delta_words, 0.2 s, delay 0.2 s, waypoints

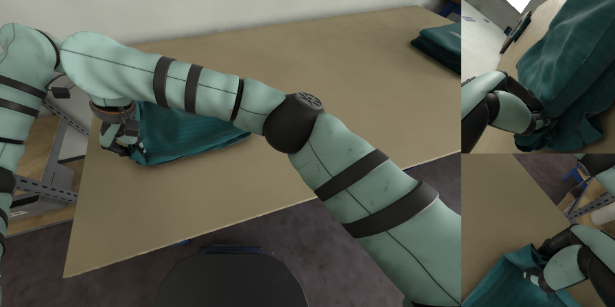R -222 326 187, 25 97 7, -93 26 -27, 2, tips 15 32 103, 18 47 105, 3 47 105. L -273 326 379, 21 97 11, -94 23 -26, 0, tips 11 -35 104, 18 -43 106, 3 -47 104. Base. Head 0 40. Camera 359, 0 87 49, 100 0 0

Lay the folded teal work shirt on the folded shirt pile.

R right 1 up 22 away 1 tipnear 1 tipleft 2 close 1t503530483i498478488m501489494 L right 2 up 24 tipleft 1t507468480i496525485m501509495 B500501500
